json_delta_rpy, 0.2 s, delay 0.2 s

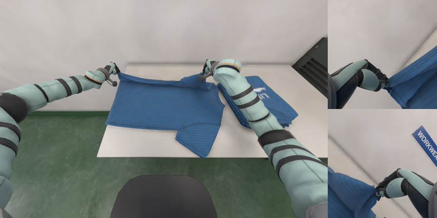R 654 -218 158, 42 -2 -91, 91 -4 42, 0, tips 13 34 106, 18 43 106, 3 40 106. L 749 286 93, 58 -10 -81, -79 14 -59, 0, tips 12 -35 104, 18 -41 105, 3 -39 105. Base. Head 0 45. Camera 162 0 518, 58 0 -82, 0 -100 0

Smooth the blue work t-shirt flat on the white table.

{"right": {"position": {"x": -17.4, "y": 1.4, "z": -20.3}, "rotation": {"roll": 0.0, "pitch": 0.7, "yaw": 0.0}}, "left": {"position": {"x": -11.2, "y": 0.3, "z": -7.3}, "rotation": {"roll": -0.1, "pitch": 0.3, "yaw": 0.0}}}
